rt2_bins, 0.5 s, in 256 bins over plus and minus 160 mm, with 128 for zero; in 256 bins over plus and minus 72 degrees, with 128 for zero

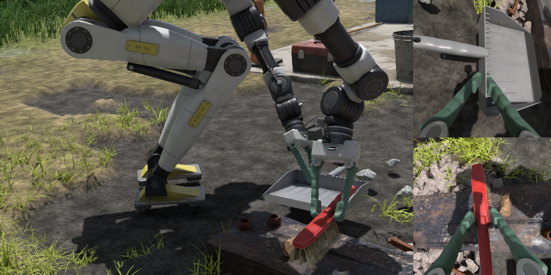R 354 -629 188, -27 -46 -85, -76 64 -11, 35. L 456 -156 63, 15 -66 -73, -75 -56 35, 2. Camera 30 -1643 724, 6 95 -32, 99 -9 -6

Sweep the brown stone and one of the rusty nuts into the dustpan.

0 97 126 134 128 128 170 202 120 96 160 137 126 123 255
